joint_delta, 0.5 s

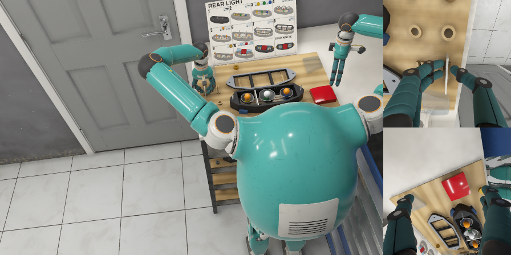R joints 101 84 -77 118 105 -87 -106, 404 -267 1026, 1 1 -100, -95 32 0, 126, tips 0 -75 145, 12 74 147, -12 74 147. L joints 117 71 -117 102 -72 62 135, 475 280 927, 0 0 -100, -1 100 0, 12, tips 0 15 145, 12 -14 147, -12 -15 146. Torso joints 468. Base. Camera -637 251 2099, 61 7 -79, -5 -99 -12

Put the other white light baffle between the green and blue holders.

Rt500499500i500500500m500499501 L500500500500500500500488t500493500i500508500m500509500 B500500500
